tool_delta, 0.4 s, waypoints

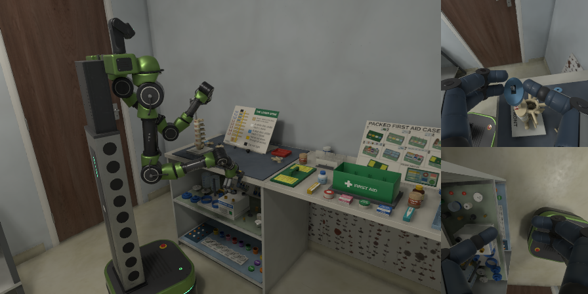R 32 737 1444, 9 100 1, -63 6 -77, 45, tips 0 -31 129, 12 31 131, -12 31 131. L -200 362 2001, -67 48 57, 72 24 65, 21, tips 0 20 129, 12 -17 130, -12 -21 131. Base. Camera 1507, -2 32 95, 100 6 0

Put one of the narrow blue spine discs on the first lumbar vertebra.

R500500500500500499499t500501500i500501500m500501500 L493502504500500500496t500498499i500500500m500504499 B500500499
